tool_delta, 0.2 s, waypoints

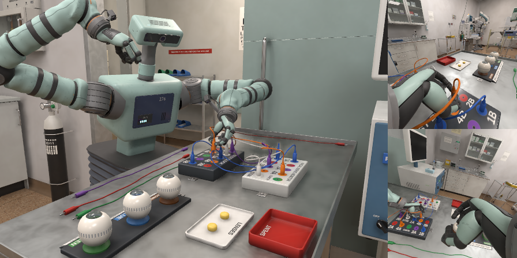R -163 3 847, 36 87 34, 68 0 -73, 10, tips 14 23 90, 15 56 91, 5 36 63. L 59 246 890, -59 73 -35, -49 3 87, 1, tips 16 -30 90, 15 -49 91, 5 -38 53. Base. Camera 1194, 0 21 98, 100 0 0

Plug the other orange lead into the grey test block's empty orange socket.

R500500500500500500499t500500500i500500500m500500500 L490501509500500500499t502483489i504517489m500500500 B500500500
